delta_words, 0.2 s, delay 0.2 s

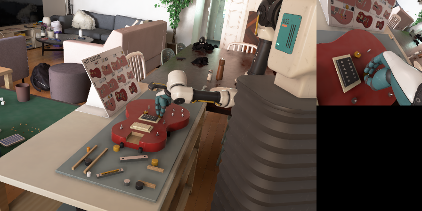R 57 533 1146, 0 100 1, -34 -1 94, 7, tips 14 37 123, 23 57 124, 7 61 125, -10 41 60, -22 41 54. Base. Camera 604, 3 40 92, 100 -9 0

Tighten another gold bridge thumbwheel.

R right 2 up 2 near 2 ccw 2 open 17t501489502i501510501m500506500r500500503l500500503 B500500500
